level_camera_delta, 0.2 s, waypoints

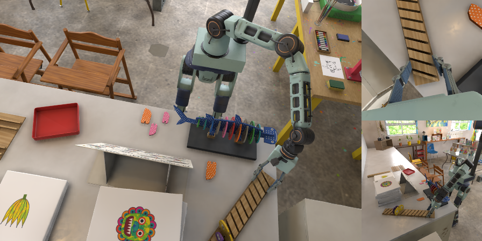R 452 1065 395, -27 90 -33, -76 1 65, 67. Base. Camera 1100, 7 83 55, 100 -9 0

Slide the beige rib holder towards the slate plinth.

R530500520500500499489 B500501500
